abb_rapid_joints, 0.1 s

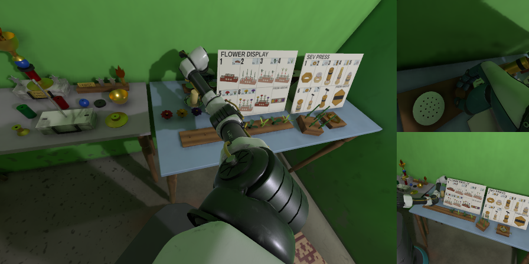R joints 39 51 64 9 -86 65, 457 -731 25, 0 0 -100, 3 -100 0, 20, tips 15 28 124, 24 62 126, 6 63 125, -10 41 57, -22 41 52. Torso joints 214. Base. Head -56 47. Camera 121 -87 521, 25 -55 -79, -82 -56 13
MoveAbsJ [39.2,51.5,64.1,9.2,-86.2,65.1], vmax, fine, tool0;
g_MoveTo 20.1;
Set_thumb [14.9,27.6,124.1];
Set_index [23.7,62.2,125.7];
Set_middle [6.4,63.3,125.2];
Set_ring [-9.8,41.2,57.1];
Set_little [-21.8,41.3,52.1];
Set_torso [214.3];
Set_base [0.0,0.0,0.0];
Set_head [-56.1,47.0];

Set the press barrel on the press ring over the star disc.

MoveAbsJ [39.8,50.6,64.3,8.3,-86.8,65.1], vmax, fine, tool0;
g_MoveTo 4.8;
Set_thumb [16.9,43.6,120.1];
Set_index [22.7,52.2,122.7];
Set_middle [5.4,55.3,122.2];
Set_ring [-9.9,41.4,56.5];
Set_little [-21.7,42.1,50.7];
Set_base [0.1,0.0,0.0];
